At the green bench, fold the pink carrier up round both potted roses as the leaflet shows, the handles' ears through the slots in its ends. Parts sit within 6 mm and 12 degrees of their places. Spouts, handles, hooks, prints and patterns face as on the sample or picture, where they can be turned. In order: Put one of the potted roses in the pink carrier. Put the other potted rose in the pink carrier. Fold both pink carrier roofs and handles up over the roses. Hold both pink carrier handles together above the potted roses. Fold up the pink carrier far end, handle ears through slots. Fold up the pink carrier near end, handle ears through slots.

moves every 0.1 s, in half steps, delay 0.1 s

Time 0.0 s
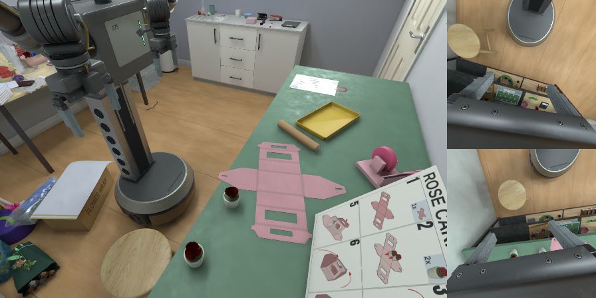C542 R423575362500600500538500593110e362495372 L442591476500600500538500593110e478502523

hold
B503500498
B511500494
B521500488
B532500483
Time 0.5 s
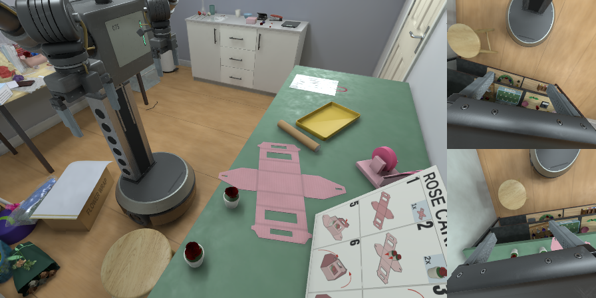C542 R424574359500600500540500592110e363495371 L446590472501600500540500592110e482502520

B542499477
B551499472
R501502497 B558498469
B563498467
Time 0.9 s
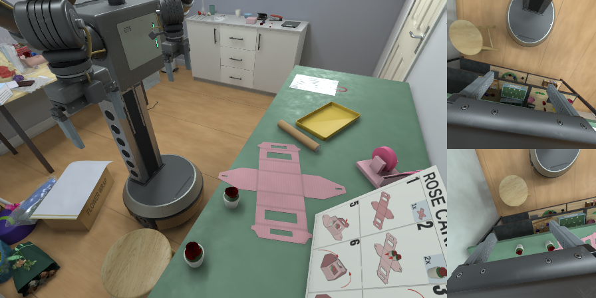C542 R431574348500600500546500589110e371495364 L461591459500600500546500589110e501502503

B567498464
B569498464
B569498464
B567498464
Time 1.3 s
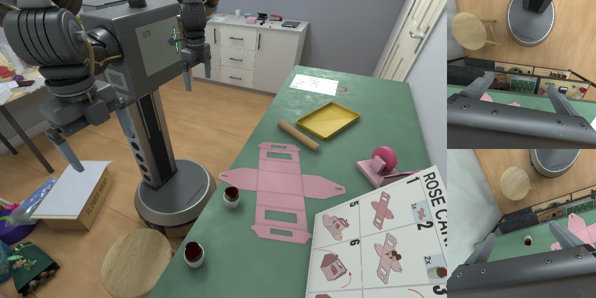C542 R440575330500600500555500583110e381495352 L481591438500600500555500583110e526503477

B564498466
B558498469
B551498473
B543499478
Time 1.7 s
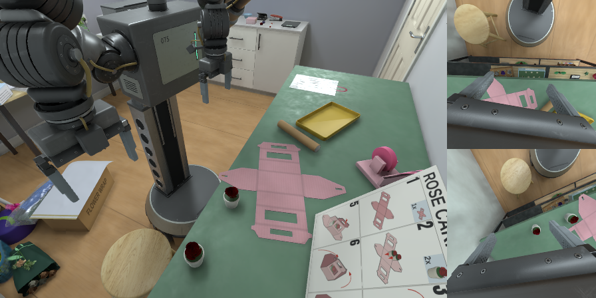C542 R445575312500600500564500577110e389495342 L498591415500600501564500577110e545503452

B533499484
R499496506 B523499489
B511500494
hold
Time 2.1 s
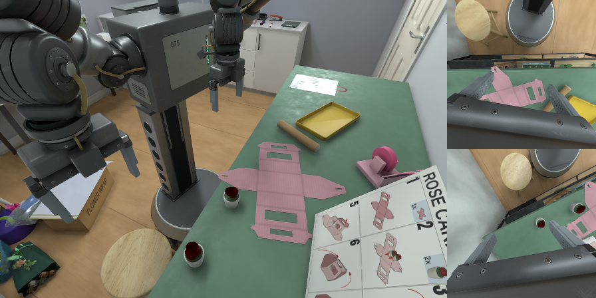C542 R448575307500600500566500575110e392495337 L503591408500600501566500575110e552503442

hold
B500500500
R499500498
R494502495
